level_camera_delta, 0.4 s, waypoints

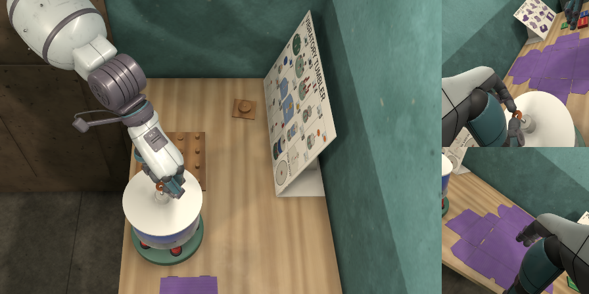R -202 891 94, 0 100 -1, 100 0 8, 119, tips 21 -14 152, 30 130 154, 6 130 154. L -92 858 469, 4 100 -2, -73 5 68, 4, tips 24 -40 133, 27 -73 136, 9 -55 81. Base. Camera 1098, 3 83 55, 100 -3 0

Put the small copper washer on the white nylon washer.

R500500500501500500500t500500500i500500500m500500500 L501505500500499499496t501497499i501504498m500500500 B500500500
